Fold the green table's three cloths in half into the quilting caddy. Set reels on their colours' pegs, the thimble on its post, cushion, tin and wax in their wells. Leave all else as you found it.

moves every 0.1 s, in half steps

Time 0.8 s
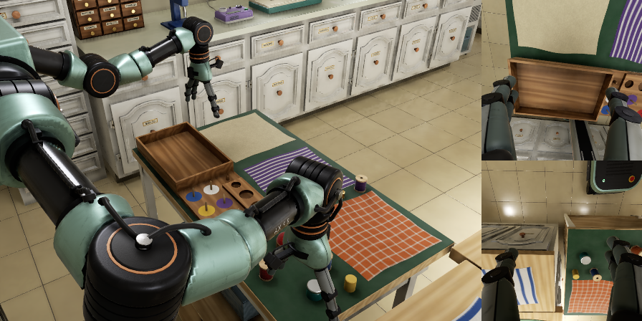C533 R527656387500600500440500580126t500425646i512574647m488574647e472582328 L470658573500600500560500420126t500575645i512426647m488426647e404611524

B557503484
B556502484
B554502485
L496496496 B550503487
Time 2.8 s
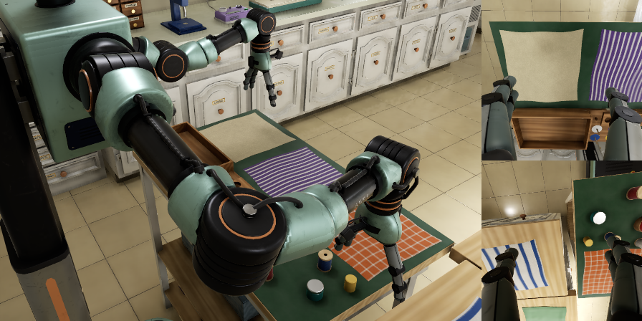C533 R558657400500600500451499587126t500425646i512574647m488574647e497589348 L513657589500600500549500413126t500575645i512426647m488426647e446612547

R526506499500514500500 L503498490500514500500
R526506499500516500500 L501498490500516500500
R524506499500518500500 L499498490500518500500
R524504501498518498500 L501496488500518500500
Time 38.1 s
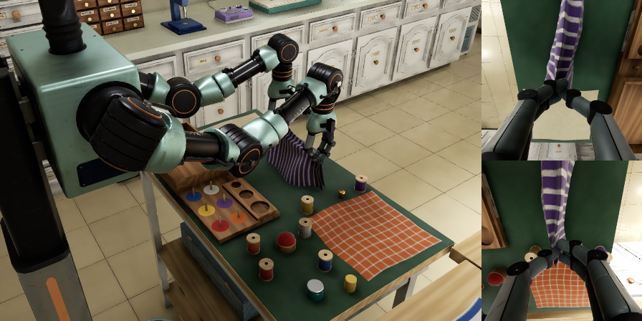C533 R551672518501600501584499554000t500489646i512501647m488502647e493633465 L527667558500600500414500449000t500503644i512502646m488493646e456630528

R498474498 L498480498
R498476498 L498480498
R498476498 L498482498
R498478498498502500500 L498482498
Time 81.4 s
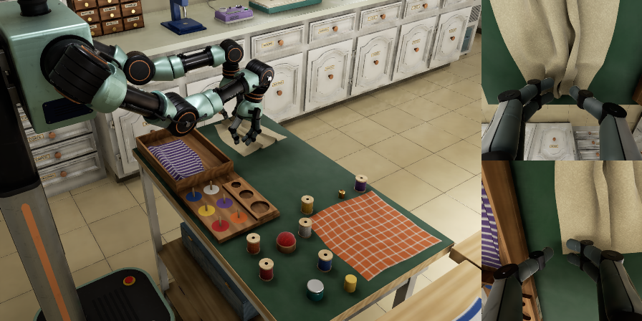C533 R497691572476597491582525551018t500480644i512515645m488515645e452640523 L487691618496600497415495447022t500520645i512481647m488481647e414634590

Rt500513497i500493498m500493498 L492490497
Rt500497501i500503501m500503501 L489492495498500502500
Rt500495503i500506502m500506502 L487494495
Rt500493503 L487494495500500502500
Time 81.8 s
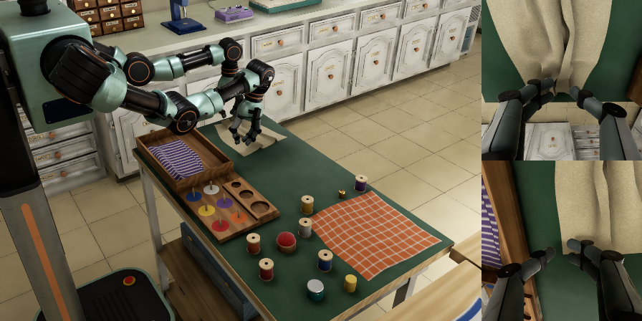C533 R497691572475596491582526551019t500481645i512517646m488517646e453639523 L485690617495600496416493447022t500520645i512481647m488481647e414634590

L485494494498500502500
L485496494498500502500
L485496496
L485496494500500502500
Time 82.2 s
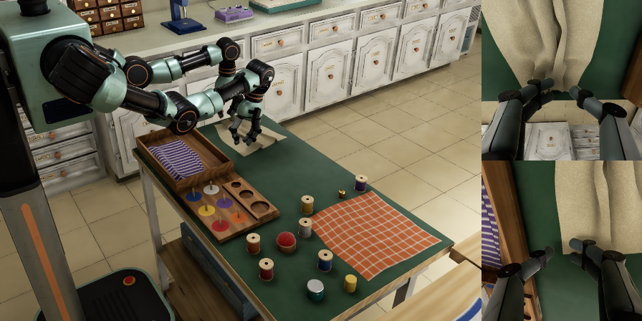C533 R497691572475596491582526551021t500480645i512519646m488519647e453640523 L482689616493600495416492447022t500520645i512481647m488481647e412637589

L485496494498500502500
L487496493498500502500
L489498495
L491498495
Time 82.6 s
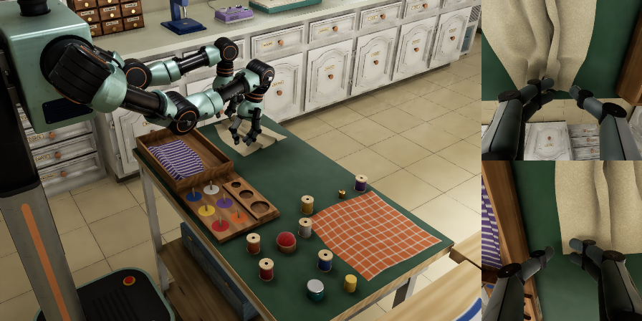C533 R497691572475596491582526551021t500480645i512519646m488519647e453640523 L480689615492600495416490447022t500520645i512481647m488481647e411639588

L492498497
hold
hold
hold
R495500495504500500500t500505500i500495500m500495500 L494500497496500498500t500495500i500505500m500505500
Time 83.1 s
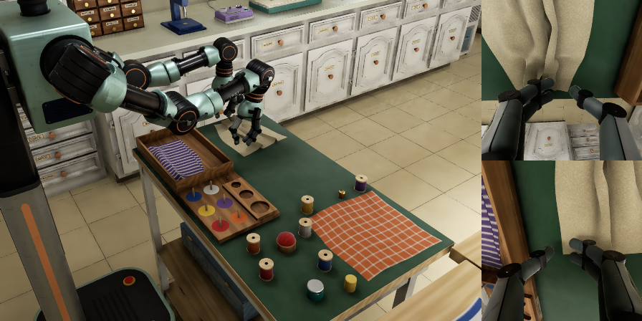C533 R497691572475596491582526551021t500480645i512519646m488519647e453639523 L479689615492600495416490447022t500520645i512481647m488481647e411639587

R493500493508502501500 L489502493492500497500
R491502491512502501500t500505500m500495500 L485504494489498495500t500495500i500505500m500505500
R491504491514502500500t500505500i500495500m500495500 L483506494487498493500t500495500i500505500m500505500
R493506493514502502500t500504500i500495500m500495500 L485508494485498492500t500496500i500505500m500505500
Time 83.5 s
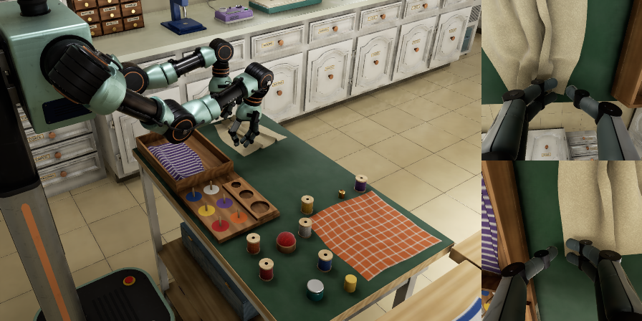C533 R496692571475597499582522552010t500486645i512514646m488513647e450645520 L477690614495599487416489447011t500514645i512486647m488486647e408643588

R497506494514504502500t500503499i500498499m500498499 L487510493485498492500t500495498i500504499m500504499
R498506496514504502500t500508497i500494498m500493498 L492512497485498492500t500498500i500502500m500502500
R498506496516502502500t500502499i500499499m500498499 L494512501485498492500t500495498i500504498m500504498
R498508496516502502500t500505498i500496499m500496499 L496512500485498492500t500502501i500499500m500499500
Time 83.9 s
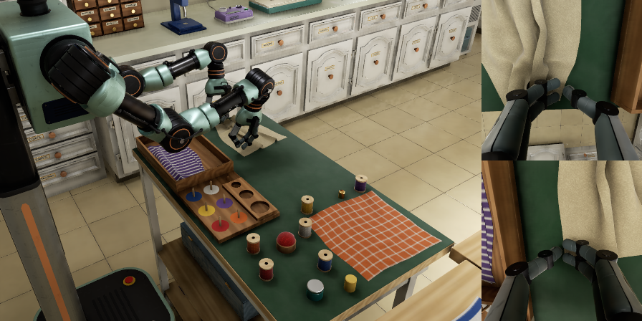C533 R496694570473596511583517553000t500492644i512509645m488508645e449649515 L476693613502597475416488447002t500510645i512490646m488490646e404646591

R498508496514502502500t500507497i500494498m500494498 L498514500487498491500t500497499i500503499m500503499
R498506498510502503500t500506498i500495499m500495499 L498512500489498493500t500502501i500499501m500499501
R500506498508502501500t500495503i500503502m500504502 L496508500489498495500
R500504498506502501500m500505502 L498504498
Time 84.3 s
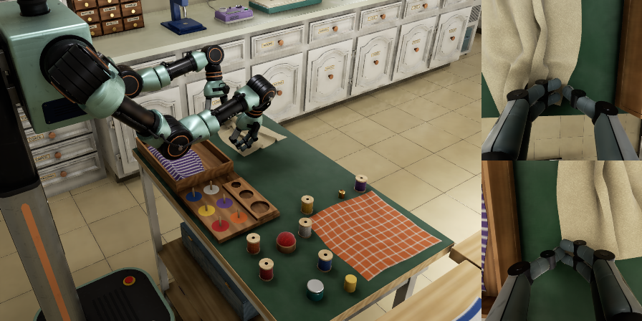C533 R496696570472594519584514553000t500495643i512506645m488506645e448652511 L476696613507594467416487447002t500510645i512491646m488491646e401647595

R498500498
Rt500497501 L498498498
hold
hold
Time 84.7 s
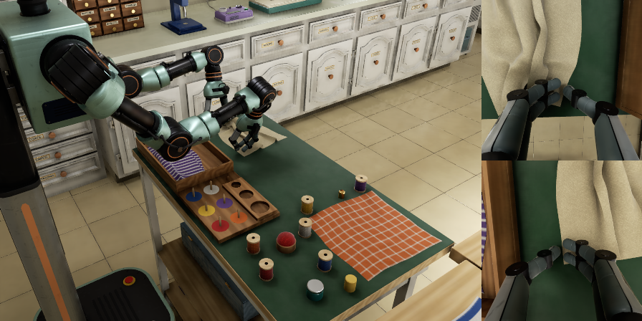C533 R495696570472594521584514553003t500489646i512510647m488510647e448652511 L476696613507594466416487447003t500511645i512491646m488490646e401647595

R498504498 L498504500
R498510498 L498510500
R498508498 L498508498
R500504498 L498504498
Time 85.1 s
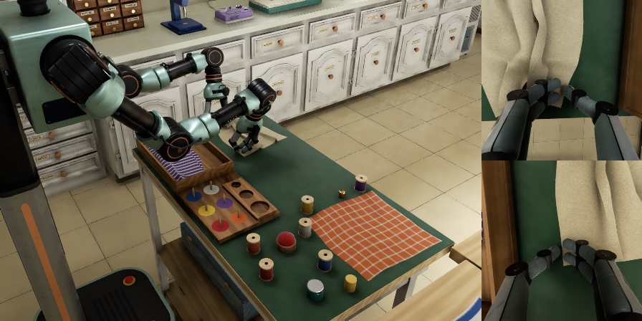C533 R495698570472594521584514553003t500489646i512510647m488509646e448652511 L476698613507594466416487447003t500511645i512491646m488490646e401647595

R498502498 L498502498
R498502498 L498502498
hold
R498504498 L498502498
R498502498 Lm500499501
hold
Rm500502501
Lm500498501
R498502498500500500500
Rm500503502
hold
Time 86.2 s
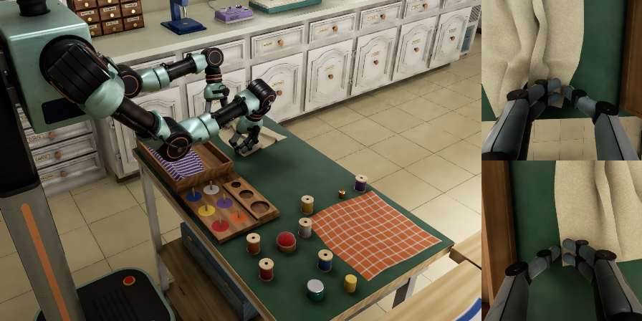C533 R496698570472594521584513553003t500489646i512510647m488508646e448652511 L476698613507594466416488447003t500511645i512491646m488491646e401647595

R493502495 L491502495m500497501
R491502491 L487502489m500497502
R489502489 L482502488
R487504489m500502501 L482504486
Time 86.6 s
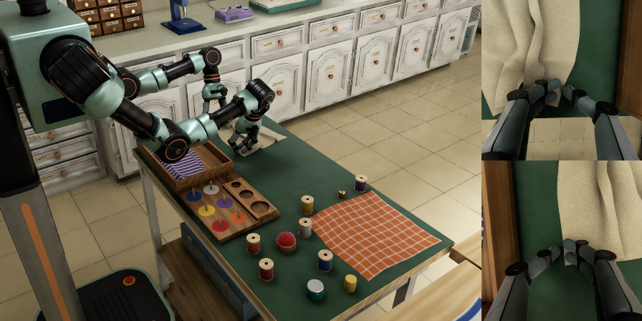C533 R495698569473594521584513553005t500489646i512510647m488513648e447653510 L474697612508594467416489447006t500511645i512491646m488485648e400649594

R487506489 L482506484m500503500
R487506489m500498500 L480506482m500506499
R486506487m500495499 L480506484m500508498
R484506486m500493498 L482504484m500508498
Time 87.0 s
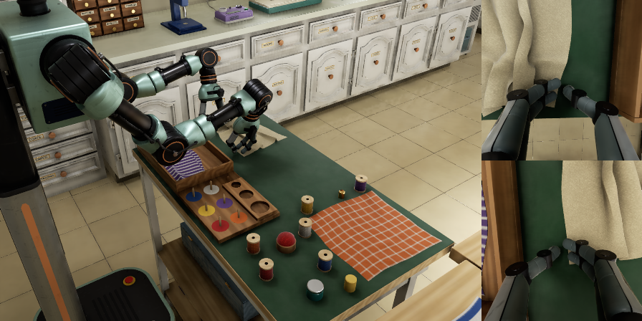C533 R493697568473594521584512553007t500489646i512510647m488516648e445655509 L471697610508594467416488447005t500511645i512491646m488486648e397652591

R484504488m500491498 L482504484m500508497
R487504489m500492498 L484502486m500506498
R489502491m500494498 L484500488
R489500491m500496499 L485498490
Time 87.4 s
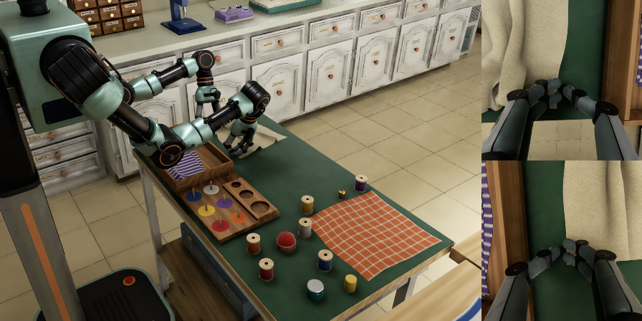C533 R491698566472594521584513553003t500489646i512510647m488508646e443656508 L468698607507594466416487447002t500511645i512491646m488493646e395654589

R489500491m500497499 L487500489m500498500
R489498493m500499500 L487500489m500497501
R491500493m500502501 L487502489
R491502493m500503501 L485504490m500498501
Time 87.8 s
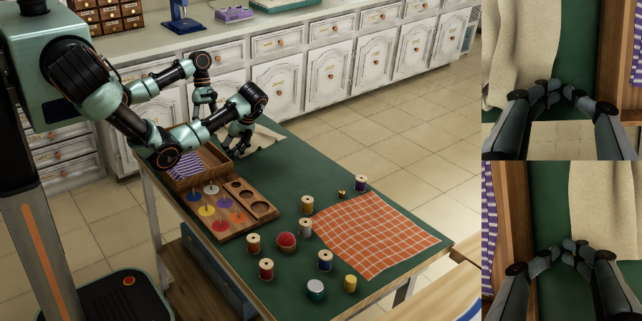C533 R489698565472594521584513553002t500489646i512510647m488507646e442657507 L466698606508594467416488447003t500511645i512491646m488490646e393656586

R491502493m500503501 L484504488
R489504491m500503501 L482506486
R489504489 L482506486
R489504489 L482504486
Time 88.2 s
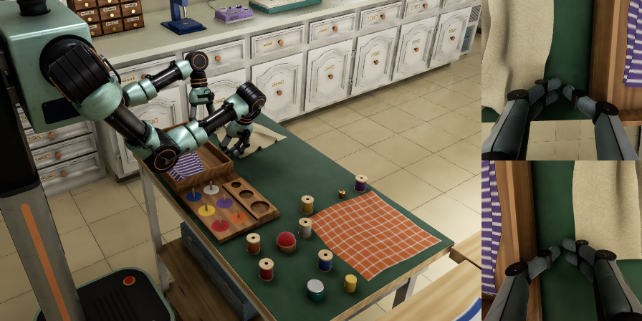C533 R488698564473594521584512553005t500489646i512510647m488513647e440658506 L463698604508594467416488447005t500511645i512491646m488487647e391658584

L487504489m500504499
Rm500496499 Lm500505499
Rm500495499
Rm500494499 Lm500505499
Rt500496500i500505500m500498499 Lt500505500i500495500m500500499
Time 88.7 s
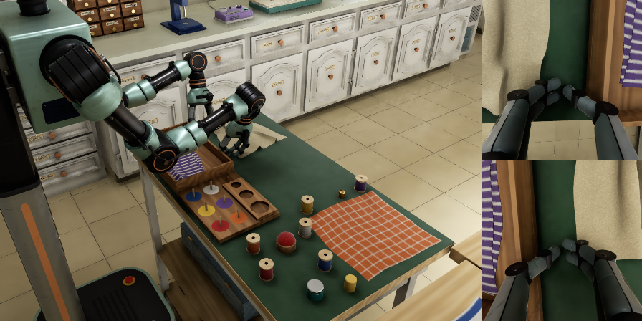C533 R488698564473594521584512553005t500489646i512510647m488514647e440659506 L462698603508594467416488447004t500511645i512490646m488489647e390658583

R495500495498500500500t500487500i500513500m500508499 L498498496500500500500t500514500i500486500m500489499
R498492496496500498500t500479500i500521500m500519498 L500490498502500502500t500520500i500480500m500483499
R502484500496500496500t500480500i500519500m500521499 L504482502504500502500t500519500m500480500
R504480502498500496500t500480500m500514500 L506478501506500501500t500516500m500488501
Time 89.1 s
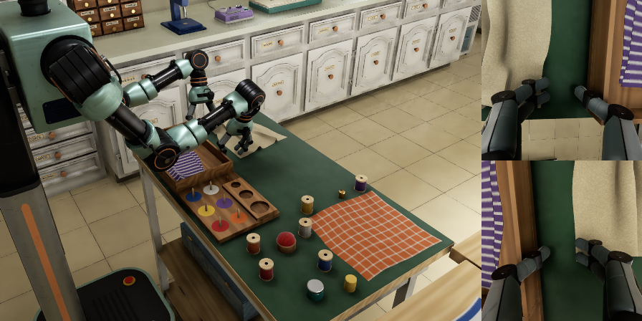C533 R489696564474595519584512553041t500472645i512529647m488531646e440658508 L463696604507595468416488447041t500530645i512472646m488472646e391658583

R504480504497500494500t500485499m500505501 L506478503506502499500t500508500
R507478507495500495500t500488499 L509478505506502499500t500501500
R511480511495500495500 L511480509508500501500t500497500
R514482514497500492500t500502501 L515482510508500501500
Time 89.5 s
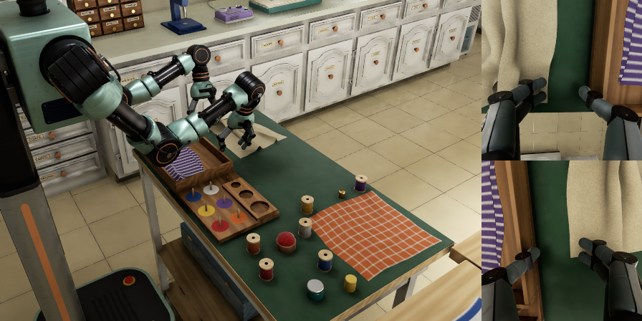C533 R491692565478596516584511552058t500458644i512533647m488533647e441656511 L465692605506596474416491447047t500533645i512470646m488469647e394656582

R516484516497500492500t500507501 L517484510508500501500
R518482518495500493500 L518484514508500501500
R518484518495498493500 L520486516508500501500t500499500
R518486520495498493500t500502500 L522486516508500501500
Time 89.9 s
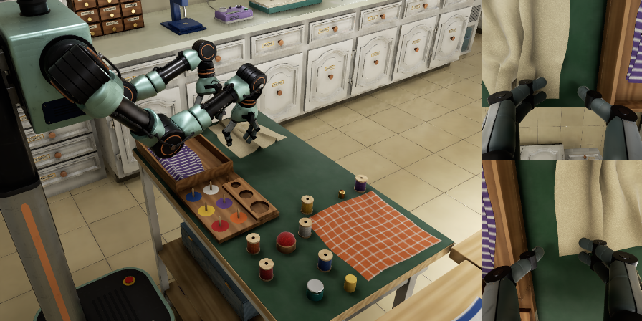C533 R495689569483598513584508553051t500465646i512533647m488533647e443652515 L470689609505598479416493446045t500532645i512470646m488469647e399652584

R520488520495500493500 L522488516508500501500
R520490520495500493500 L522490516508502501500
R520492518497500492500 L522490514508502501500
R520494518497500492500 L521492512508500501500
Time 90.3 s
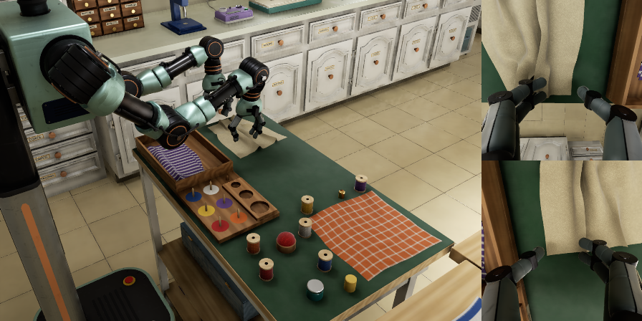C533 R500687574488599509585505553050t500466646i512533647m488533647e446648519 L475687612504599485416495447045t500532645i512470646m488469647e403648586

R518494516495500493500 L520494512508500501500
R518494516497500494500 L520494512508500499500
R518494514497500494500 L520494512508500499500
R518496512497500494500 L519496510506500501500
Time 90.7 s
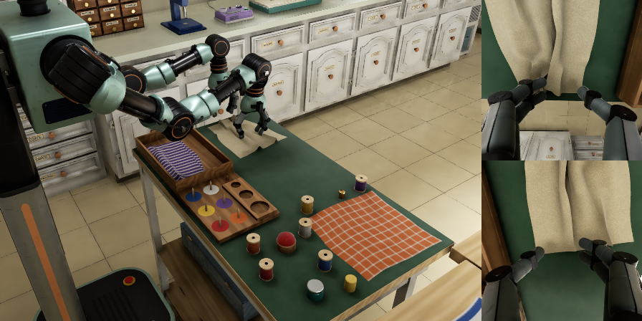C533 R505687577492599506585503553050t500466646i512533647m488533647e449643522 L480686615503599490416497446045t500532645i512470646m488469647e407644587

R518496512497498494500 L519496508506500501500
R515498510497500494500 L515496508506500499500
R513496509497500494500 L513496507506500499500
R511496507498500496500 L511496505
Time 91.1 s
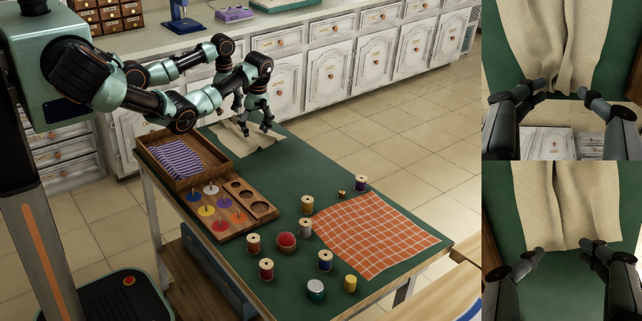C533 R509686580496600504585502553050t500466646i512533647m488533647e452639524 L484686617502600494416499446045t500532645i512470646m488469647e410640588

L506498503502500500500
R500498500500500498500 L500498502
hold
R498498498
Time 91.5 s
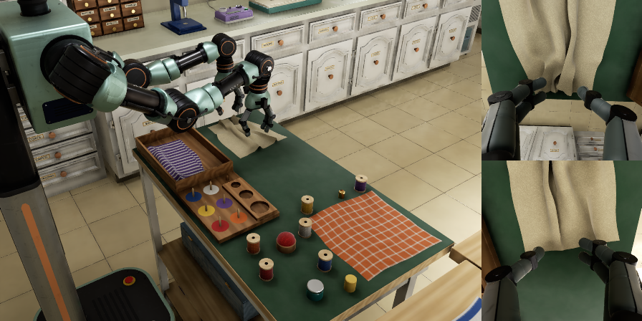C533 R509686580497600504585501553050t500466646i512533647m488533647e453638525 L485686618503600495416500446045t500532645i512470646m488469647e411639589

R498498496t500504500i500496500m500495500 Lt500496500i500504500m500504500
R491498493502500504500t500505500i500495500 L493500495498500500500i500505500m500505500
R483498490503500506500t500505500i500495500m500494500 L487500491494500499500t500495500m500505500
R479500488505500505500t500505500i500495500m500494500 L483500490492500499500t500495500i500505500m500505500
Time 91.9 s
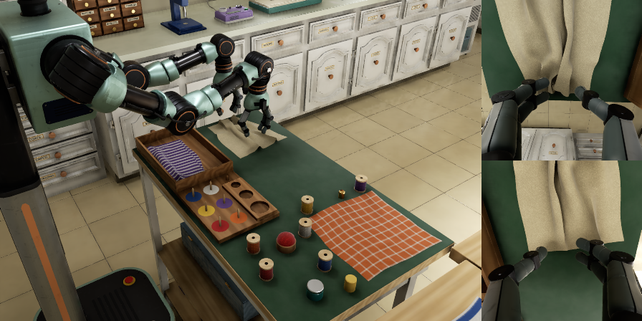C533 R507686579494600505585502553040t500470646i512528647m488528647e452640524 L483686616503600492416498446036t500527645i512474646m488474647e410641588

R475500489505500507500t500505500i500495500m500494500 L480500488492500499500t500496500i500505500m500505500
R474502485505500509500t500505500i500495500m500494500 L480502488490500497500t500496500m500505500
R476504485507500511500t500505500i500495500m500494500 L480504486488500497500t500496500i500504500m500505500
R478506486507502511500t500505500i500495500m500494500 L480508488488500499500t500496500i500504500m500505500
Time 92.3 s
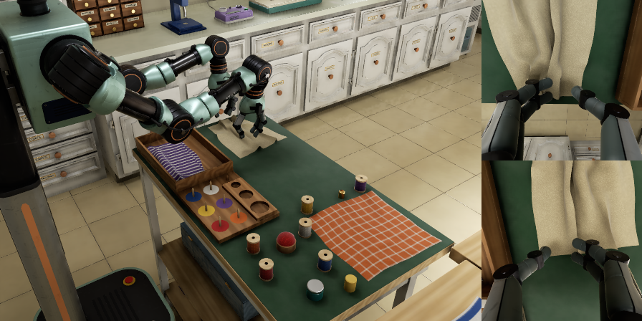C533 R502687576487599510585506553028t500476646i512523647m488521647e449644521 L479687614504599484416495447026t500522645i512479646m488480647e406644588

R479506488507502511500t500505500i500495500m500494500 L483508490488498497500t500496500i500504500m500505500
R480508488507500511500t500505500i500495500m500494500 L485510492488498497500t500496500i500504500m500505500
R485508490507500511500t500505500i500495500m500494500 L487510493488500497500t500496500i500504500m500505500
R489510493507500511500t500505500i500495500m500494500 L492510497488500497500t500496500i500504500m500505500
